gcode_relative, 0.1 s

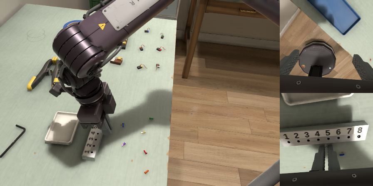R 446 -472 27, -19 14 -97, -60 -80 0, 6. L 522 -84 228, 0 0 -100, 0 -100 0, 110. Camera 569 -122 545, -37 -59 -72, -87 49 5

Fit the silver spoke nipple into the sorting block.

T1 G91 G1 X0.6 Y-0.2 Z1.2 A-1.3 B-1.7 C0.0 S7.1
